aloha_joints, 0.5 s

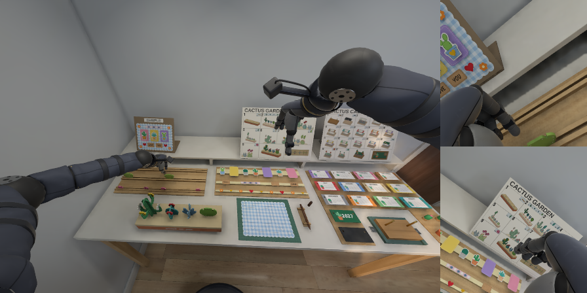R joints 100 46 -71 120 -107 98 -110, 487 -149 467, 0 0 -100, 100 0 0, 96, tips 15 -12 123, 21 106 124, 4 106 125, -13 107 122, -28 104 102. L joints 68 54 -95 82 47 -40 57, 625 346 106, 0 0 -100, -100 -9 0, 5, tips 15 -33 124, 15 -62 126, 6 -43 74, -10 -40 66, -21 -39 60. Torso joints 809. Base. Head 5 41. Camera 135 6 728, 75 6 -66, 8 -100 0
[1.194, 0.934, -1.655, 1.423, 0.817, -0.698, 0.991, 0.05, 0.015, -0.033, 0.124, 0.015, -0.062, 0.126, 0.006, -0.043, 0.074, -0.010, -0.040, 0.066, -0.021, -0.039, 0.060, 1.745, 0.796, -1.239, 2.103, -1.861, 1.718, -1.911, 1.00, 0.015, -0.012, 0.123, 0.021, 0.106, 0.124, 0.004, 0.106, 0.125, -0.013, 0.107, 0.122, -0.028, 0.104, 0.102, 0.809, 0.000, 0.000, 0.000, 0.080, 0.719]

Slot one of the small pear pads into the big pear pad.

[1.161, 0.884, -1.667, 1.337, 0.794, -0.647, 1.004, 0.05, 0.015, -0.032, 0.124, 0.015, -0.062, 0.125, 0.007, -0.043, 0.073, -0.010, -0.040, 0.065, -0.021, -0.039, 0.060, 1.743, 0.798, -1.239, 2.103, -1.861, 1.717, -1.912, 1.00, 0.015, -0.012, 0.123, 0.021, 0.106, 0.124, 0.004, 0.106, 0.125, -0.013, 0.107, 0.122, -0.028, 0.104, 0.102, 0.809, 0.000, 0.000, -0.001, 0.082, 0.721]
